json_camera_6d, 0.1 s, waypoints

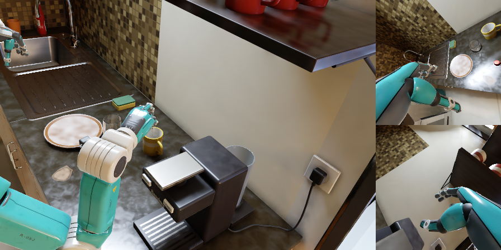R -90 0 626, 18 16 97, 32 -94 10, 45, tips 10 4 82, 16 58 83, 4 59 83, -7 26 44, -15 26 39. L -434 -168 772, -12 81 58, -13 56 -82, 63, tips 10 8 81, 14 -69 82, 3 -70 83, -8 -70 80, -19 -69 68. Camera 818, 12 -81 -58
{"right": {"position": [-0.090, 0.000, 0.626], "rotation": [-0.929, -0.296, 0.223, 0.323, -0.941, 0.099], "gripper": 0.045, "thumb": [0.010, 0.004, 0.082], "index": [0.016, 0.058, 0.083], "middle": [0.004, 0.059, 0.083], "ring": [-0.007, 0.026, 0.044], "little": [-0.015, 0.026, 0.039]}, "left": {"position": [-0.434, -0.168, 0.772], "rotation": [0.984, 0.176, -0.034, -0.129, 0.562, -0.817], "gripper": 0.063, "thumb": [0.010, 0.008, 0.081], "index": [0.014, -0.069, 0.082], "middle": [0.003, -0.070, 0.083], "ring": [-0.008, -0.070, 0.080], "little": [-0.019, -0.069, 0.068]}}

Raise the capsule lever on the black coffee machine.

{"right": {"position": [-0.094, 0.025, 0.643], "rotation": [-0.930, -0.297, 0.219, 0.325, -0.940, 0.104], "gripper": 0.044, "thumb": [0.010, 0.003, 0.082], "index": [0.016, 0.058, 0.083], "middle": [0.004, 0.058, 0.083], "ring": [-0.006, 0.026, 0.044], "little": [-0.014, 0.026, 0.039]}, "left": {"position": [-0.437, -0.144, 0.789], "rotation": [0.984, 0.176, -0.035, -0.129, 0.563, -0.816], "gripper": 0.063, "thumb": [0.010, 0.008, 0.081], "index": [0.014, -0.069, 0.082], "middle": [0.003, -0.070, 0.083], "ring": [-0.008, -0.070, 0.080], "little": [-0.019, -0.069, 0.068]}}
